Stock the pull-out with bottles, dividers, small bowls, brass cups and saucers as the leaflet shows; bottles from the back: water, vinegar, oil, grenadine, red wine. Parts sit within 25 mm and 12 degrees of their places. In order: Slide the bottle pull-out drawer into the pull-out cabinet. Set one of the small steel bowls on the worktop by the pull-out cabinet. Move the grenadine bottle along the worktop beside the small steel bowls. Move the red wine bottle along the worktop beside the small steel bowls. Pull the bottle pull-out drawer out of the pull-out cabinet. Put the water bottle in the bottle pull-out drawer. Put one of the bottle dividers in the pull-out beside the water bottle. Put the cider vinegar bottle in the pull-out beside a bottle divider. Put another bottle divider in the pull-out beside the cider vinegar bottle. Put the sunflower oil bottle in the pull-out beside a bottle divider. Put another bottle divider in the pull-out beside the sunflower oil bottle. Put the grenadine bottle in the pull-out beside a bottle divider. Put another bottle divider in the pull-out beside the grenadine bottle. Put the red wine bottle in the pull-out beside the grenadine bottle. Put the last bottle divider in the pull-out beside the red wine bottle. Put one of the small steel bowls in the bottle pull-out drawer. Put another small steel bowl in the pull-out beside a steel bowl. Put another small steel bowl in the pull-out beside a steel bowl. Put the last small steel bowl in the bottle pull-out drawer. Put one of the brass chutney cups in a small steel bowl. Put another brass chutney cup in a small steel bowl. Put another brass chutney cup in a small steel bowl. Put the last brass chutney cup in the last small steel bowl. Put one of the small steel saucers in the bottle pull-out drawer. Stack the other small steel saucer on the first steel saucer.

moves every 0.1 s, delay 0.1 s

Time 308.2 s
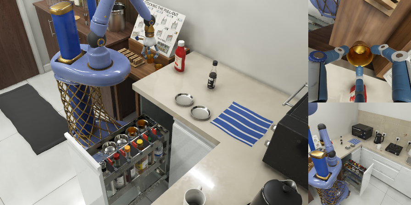C540 R493735648500600501576499565052t500466646i530517646m470517646e447609633

R497486448499502500500
R495487448499502500500
R492490447499502500500
R490493447499502500500
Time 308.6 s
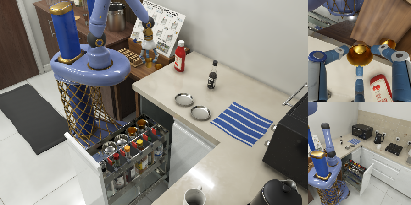C540 R491729626500600501578499562052t500466646i530517646m470517646e440604621

R489495446499502500500
R489496446499502501500i494495498
R489496447499502501500
R488496447499502500500
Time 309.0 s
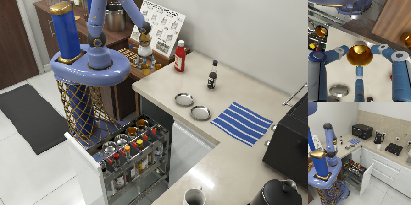C540 R485726600500600501580499560052t500466646i530517646m470517646e434602612

R487497447499502500500
R486500448499502500500
R485508451499503501500
R483515454e523506492
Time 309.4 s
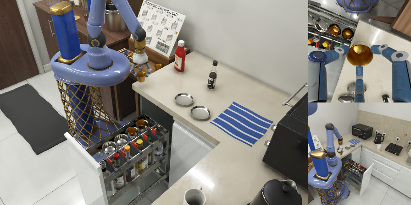C540 R478727578500600502582499557052t500466646i530517646m470517646e435602607

R481523457498502500500
R478528459498502500500
R476531460499502500500
R477532460499502500500
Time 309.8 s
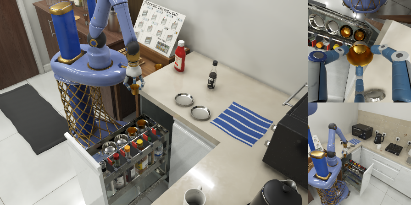C540 R468738560500600501584499555052t500466646i530517646m470517646e447607597

R477532461499502500500
R476532462499502500500
R476532462499503500500
R477532462
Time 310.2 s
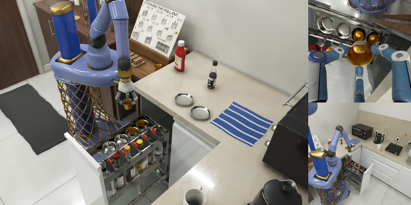C540 R458752544500600501586499552052t500466646i530517646m470517646e452616577

R478533464499502500500
R481535469499502500500
R486540477499502500500
R490544485499502500500
